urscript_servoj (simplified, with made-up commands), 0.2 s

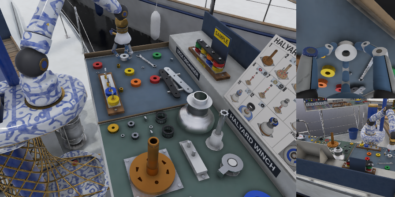R joints -50 44 -27 93 25 50 18, 495 263 896, 0 0 -100, 100 -7 0, 48, tips 0 -31 147, 28 16 147, -28 17 147. Torso joints 550. Base. Camera 168 -842 1577, 30 69 -66, 92 -39 1
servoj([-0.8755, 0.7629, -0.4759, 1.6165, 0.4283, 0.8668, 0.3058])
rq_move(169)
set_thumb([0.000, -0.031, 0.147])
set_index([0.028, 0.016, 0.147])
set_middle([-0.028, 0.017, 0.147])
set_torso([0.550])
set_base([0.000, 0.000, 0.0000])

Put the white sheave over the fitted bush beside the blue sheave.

servoj([-0.8708, 0.6582, -0.4750, 1.6813, 0.3681, 0.8910, 0.2074])
rq_move(200)
set_thumb([0.000, -0.018, 0.143])
set_index([0.012, 0.007, 0.141])
set_middle([-0.015, 0.009, 0.142])
